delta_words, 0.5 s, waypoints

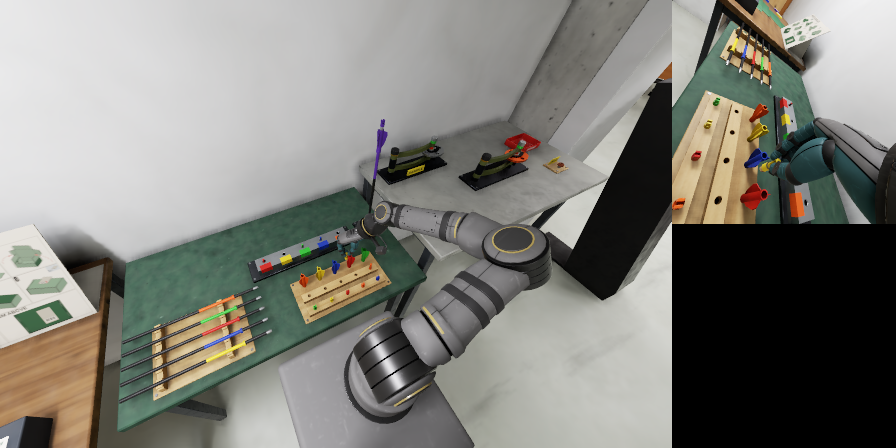R 35 689 465, 0 100 0, -99 0 15, 0, tips 13 32 104, 20 46 105, 6 41 105. Base. Camera 824, 0 76 65, 100 0 0

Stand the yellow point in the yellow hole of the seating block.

R left 133 down 4 away 38 tipaway 0t501504499i499497499m500500501 B500500500
